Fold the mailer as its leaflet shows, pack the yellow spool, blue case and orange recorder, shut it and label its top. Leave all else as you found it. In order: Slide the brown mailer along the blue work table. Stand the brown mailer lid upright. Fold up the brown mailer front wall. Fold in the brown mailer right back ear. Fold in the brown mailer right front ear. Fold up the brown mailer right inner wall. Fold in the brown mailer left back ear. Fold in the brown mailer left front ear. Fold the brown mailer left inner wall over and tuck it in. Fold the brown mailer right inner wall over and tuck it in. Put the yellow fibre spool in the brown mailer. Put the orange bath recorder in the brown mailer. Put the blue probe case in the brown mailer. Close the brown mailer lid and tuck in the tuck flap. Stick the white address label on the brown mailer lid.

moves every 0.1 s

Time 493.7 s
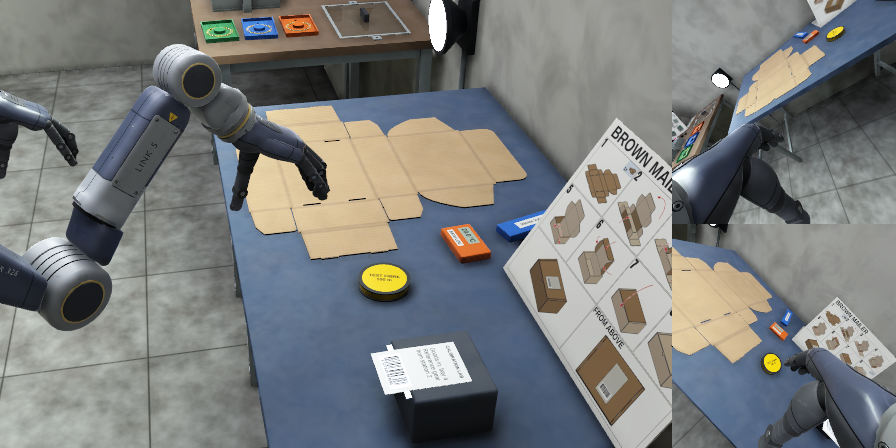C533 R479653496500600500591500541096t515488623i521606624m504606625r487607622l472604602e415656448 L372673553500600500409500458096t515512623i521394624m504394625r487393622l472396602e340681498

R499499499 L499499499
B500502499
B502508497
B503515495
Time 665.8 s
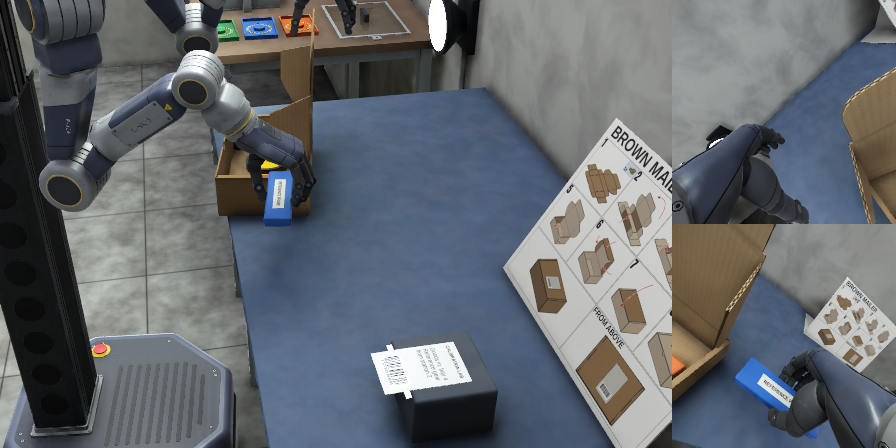C533 R474673531500600500600500508036t515518624i521570625m504570625r488569622l473566609e389670538 L489646645500600500400500492094t515508624i521399625m504398625r488399622l472399604e422656666

B445522481
B450519483
B457517485
B466513487
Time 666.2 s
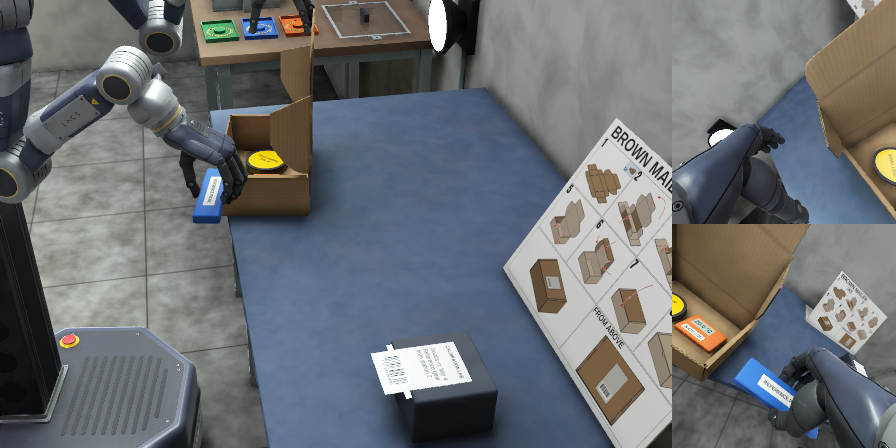C533 R448673533500600500600500503037t514519624i521570625m504570625r487569622l473566609e364670544 L469646646500600500400500497094t515508624i521399625m504398625r488399622l472399604e404656671

B475510491
B484506494
hold
hold
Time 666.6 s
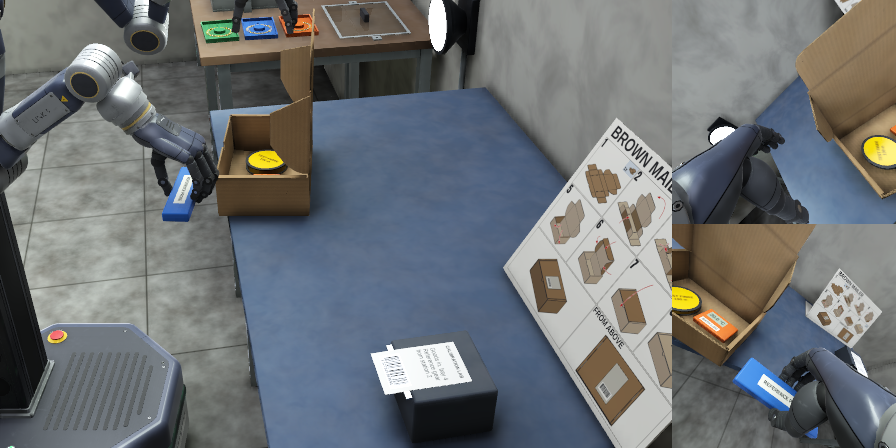C533 R439673533500600500600500501037t514519624i521570625m504570625r487569622l473566609e356670546 L463646646500600500400500499094t515508624i521399625m504398625r488399622l472399604e398656672

hold
hold
hold
hold
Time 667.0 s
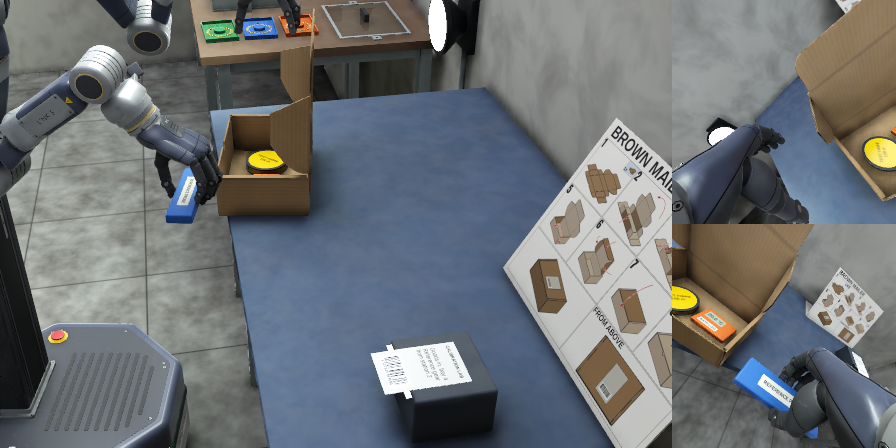C533 R440673533500600500600500501037t514519624i521570625m504570625r487569622l473566609e356670546 L464646646500600500400500499094t515508624i521399625m504398625r488399622l472399604e398656672

R503499519
R509499538
R511499547
R510499547 L500500500
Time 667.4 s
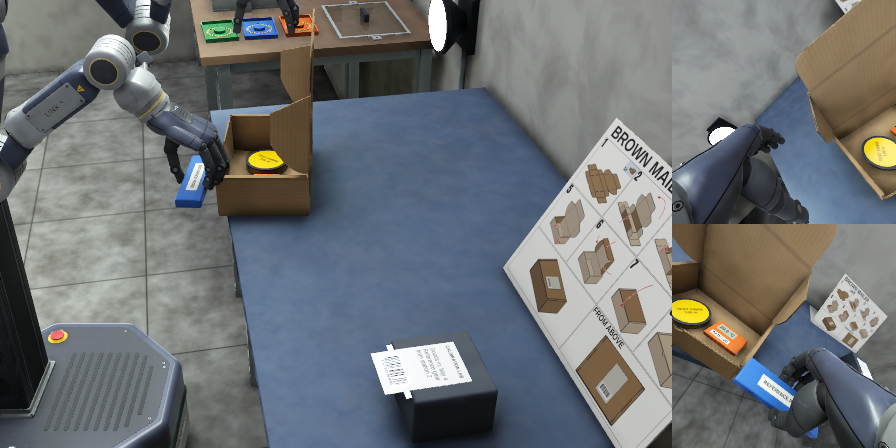C533 R443673546500600500600500501037t514519624i521570625m504570625r487569622l473566609e357670542 L463646646500600500400500499094t515508624i521399625m504398625r488399622l472399604e398656672

R510498546
R510498545
R510498545t501522495r500497500
R510498545
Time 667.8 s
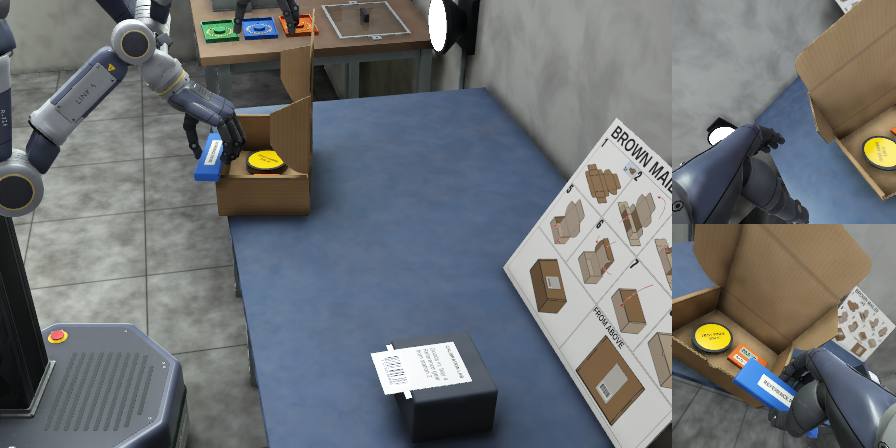C533 R448673566500600499600500501037t514519624i521570625m504570625r487569622l473566609e371669531 L464646646500600500400500499094t515508624i521399625m504398625r488399622l472399604e398656672

R510498546
R509499546m500493498r501496499e551486497
R509498546
R509498542501501500500
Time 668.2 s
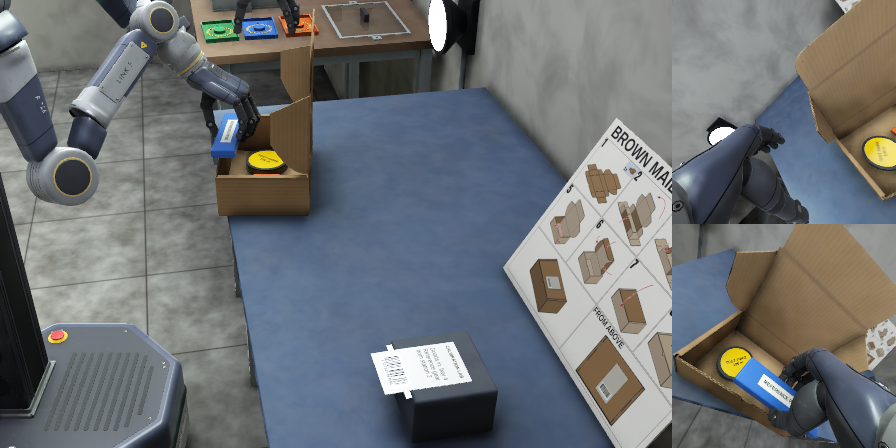C533 R452672587500600499600500501037t515519624i521570625m504570625r488569622l473566609e393664529 L464646646500600500400500499094t515508624i521399625m504398625r488399622l472399604e398656672

R505498526
hold
hold
hold
